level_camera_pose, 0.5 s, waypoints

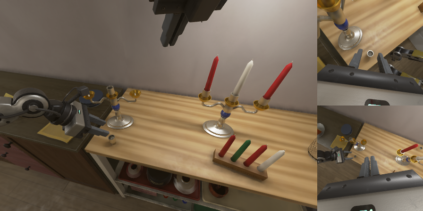R 20 76 278, -23 83 50, 91 0 42, 5. L -201 378 290, 50 82 27, 48 0 -88, 45. Base. Head -5 43. Camera 481, 0 68 74, 100 0 0
R505519320477583550591500542005 L450594323550582527548500412045 B500500500 E500500

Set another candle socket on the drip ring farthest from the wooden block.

R505519320477583550591500542007 L451598321550583527548499412045
